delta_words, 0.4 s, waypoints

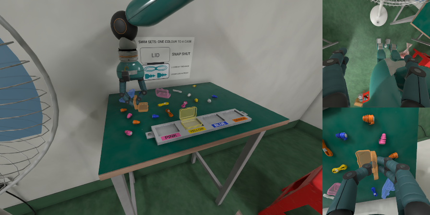R -102 208 395, 0 100 0, -100 0 -10, 0, tips 0 -7 145, 12 7 146, -12 8 146. L -227 -71 -103, 0 100 0, 70 0 71, 126, tips 0 75 145, 12 -74 147, -12 -74 147. Base. Head -45 31. Camera 246, 0 51 86, 100 0 0

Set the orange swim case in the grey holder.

R right 32 up 62 near 1 cw 7 open 1t500508497i500494497m500495497 L right 0 B500500500
